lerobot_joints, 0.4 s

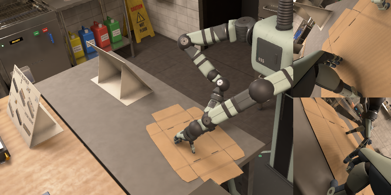R joints 81 42 42 133 -22 66 -92, 367 -93 4, 17 5 -98, 92 35 17, 32, tips 14 8 91, 13 68 91, 5 37 63, -8 34 56. L joints 93 3 39 58 3 -31 -86, 557 -28 15, 1 0 -100, -12 99 0, 81, tips 13 9 104, 18 -88 105, 3 -88 105, -11 -88 102. Torso joints 756. Base. Camera 1104 931 1090, -31 -76 -58, -87 46 -14
{"right_j1.pos": 80.8, "right_j2.pos": 41.9, "right_j3.pos": 41.8, "right_j4.pos": 132.7, "right_j5.pos": -22.0, "right_j6.pos": 65.9, "right_j7.pos": -92.4, "right_grip.pos": 39, "right_thumb_x.pos": 14.4, "right_thumb_y.pos": 8.0, "right_thumb_z.pos": 91.0, "right_index_x.pos": 12.9, "right_index_y.pos": 67.8, "right_index_z.pos": 91.2, "right_middle_x.pos": 5.0, "right_middle_y.pos": 36.6, "right_middle_z.pos": 62.6, "right_ring_x.pos": -8.1, "right_ring_y.pos": 33.5, "right_ring_z.pos": 55.6, "left_j1.pos": 93.0, "left_j2.pos": 2.5, "left_j3.pos": 39.3, "left_j4.pos": 58.2, "left_j5.pos": 2.9, "left_j6.pos": -31.4, "left_j7.pos": -86.4, "left_grip.pos": 100, "left_thumb_x.pos": 12.7, "left_thumb_y.pos": 8.9, "left_thumb_z.pos": 103.8, "left_index_x.pos": 17.7, "left_index_y.pos": -87.6, "left_index_z.pos": 104.7, "left_middle_x.pos": 2.9, "left_middle_y.pos": -87.8, "left_middle_z.pos": 105.4, "left_ring_x.pos": -10.6, "left_ring_y.pos": -87.9, "left_ring_z.pos": 102.2, "t1.pos": 755.7, "forward.pos": 0.0, "left.pos": 0.0, "turn_left.pos": 0.0}

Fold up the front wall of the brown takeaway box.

{"right_j1.pos": 81.0, "right_j2.pos": 40.9, "right_j3.pos": 40.3, "right_j4.pos": 129.5, "right_j5.pos": -25.7, "right_j6.pos": 63.2, "right_j7.pos": -94.0, "right_grip.pos": 38, "right_thumb_x.pos": 12.1, "right_thumb_y.pos": 9.1, "right_thumb_z.pos": 91.1, "right_index_x.pos": 13.1, "right_index_y.pos": 67.5, "right_index_z.pos": 90.9, "right_middle_x.pos": 5.0, "right_middle_y.pos": 36.6, "right_middle_z.pos": 62.7, "right_ring_x.pos": -8.1, "right_ring_y.pos": 33.5, "right_ring_z.pos": 55.8, "left_j1.pos": 91.4, "left_j2.pos": 0.1, "left_j3.pos": 37.8, "left_j4.pos": 54.5, "left_j5.pos": 5.4, "left_j6.pos": -32.9, "left_j7.pos": -85.5, "left_grip.pos": 99, "left_thumb_x.pos": 12.8, "left_thumb_y.pos": 8.5, "left_thumb_z.pos": 104.1, "left_index_x.pos": 17.7, "left_index_y.pos": -87.7, "left_index_z.pos": 105.0, "left_middle_x.pos": -2.6, "left_middle_y.pos": -83.6, "left_middle_z.pos": 107.6, "left_ring_x.pos": -10.5, "left_ring_y.pos": -87.9, "left_ring_z.pos": 102.2, "t1.pos": 754.1, "forward.pos": 0.2, "left.pos": 0.0, "turn_left.pos": 0.0}
